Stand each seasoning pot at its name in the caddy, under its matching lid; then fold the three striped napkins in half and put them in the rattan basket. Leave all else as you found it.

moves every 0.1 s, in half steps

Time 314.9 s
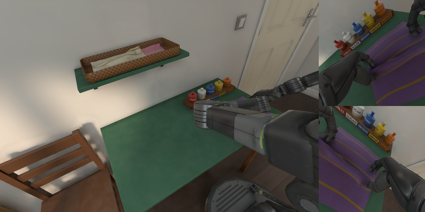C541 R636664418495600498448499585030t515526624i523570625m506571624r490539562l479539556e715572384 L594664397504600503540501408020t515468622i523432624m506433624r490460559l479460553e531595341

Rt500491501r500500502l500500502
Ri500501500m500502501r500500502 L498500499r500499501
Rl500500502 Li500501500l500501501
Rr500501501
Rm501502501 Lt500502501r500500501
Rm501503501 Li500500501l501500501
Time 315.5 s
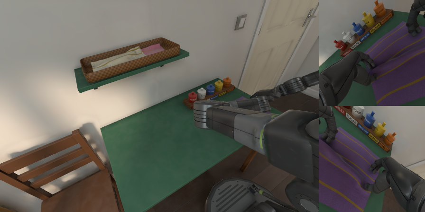C541 R636664418496600498448500585041t515517624i524573625m507573625r490540566l479539559e715572384 L594664397504600503539501408022t515470623i524433625m506433624r490458560l479460555e531595341

R499502497 L498502499t500503501i500499501m500499501r500500502l501500502
R499504497t499499500 L499504497t500504501i500499500r500502503l500501503
Rm500503501 L499506497t500505501i500498500m500498501r500501505l500501504
Rt499500500m500504501 Lt500506501r500501503
R498504499 Lt499507501r500500502
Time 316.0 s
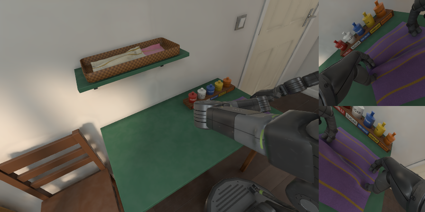C541 R636664418495600498448499585041t515517624i524573625m506573625r490540566l479539559e715572384 L594664397504600503539501408022t515470623i524432625m506433625r490460565l479461559e531595341

Rt500502500i500498500m500500501 Lt499508501m501497501
R498506499t500504500i500499500m500499500 Lt499509501
Rt501513498i499495499m500495499r500500498l500500498 Lt499510501m501496501
R498504499t501522495i499492498m500491497r500500497 Lt499510502
Rt502526494i499490498m500489497r500500497l501500497 Lm500496502
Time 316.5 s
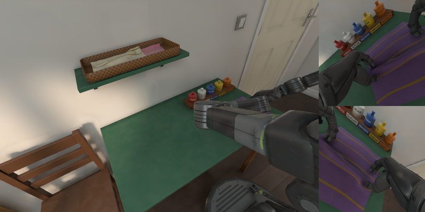C541 R636664418496600497448500585020t515531622i523566624m506566623r490540563l478539558e715572384 L593664397504600504540502408026t515473623i524432625m507432625r491460565l479461559e531595341

Rt503525493i499490498m499490497r500500497 Lt500510502
Rt501510497m500493499r500500497l501501498 L499508497t500510502
R501500498t499499502i500497501m500498501r500500497l501501498
R501502498t499492504i501501501m500501502r500500497l500500498 L500506496m500495501
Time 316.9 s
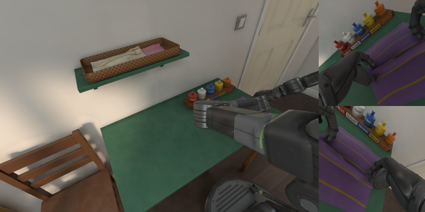C541 R636665418495600498448499585000t517543620i522559623m506559622r490540560l479540555e715572385 L593664397504600503540501408027t515474624i524432625m506432625r491460565l479461559e531595341

R501504498t499492504m500501502l500500498 Lt500510501
R499506497t499494502i501501501r500501498l500500498 Lm500496501
Rt499495502m500501502l500501499
Rt499495502i500502502m500502502r500501500 Lt500503501i500502500m500501501
Rt499493502i501504502m500504502r500500502l500500501 Lt501497500m500502500
Rt499491502i501507502m500507502l501498503 Lt501489498i499505499m500505498r500500498l500499498
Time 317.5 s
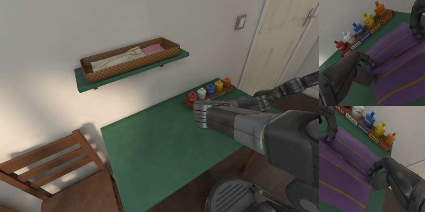C541 R636664419495600498448499585005t516538622i523558624m506558623r490541559l478541553e715572384 L593664397504600504540502408028t515475624i524433625m506430626r491460565l479461559e531595341

R501506498t499489502i501508501m500508502r500499506l500498505 L500506496t502482495i499508498m500510497r500500497l501500497
Rt499489502i501509501m501508502r500499504l500500504 Lt502485496i499506498m500508497l501500497
Rt499489502i501508501m501508502l500500503 Lt500506501i501496501m500498501r500500502l500500502
R501504498t499493502i500505501m500505502r500500503l500500502 L498502499t499510504i501496502m500497503
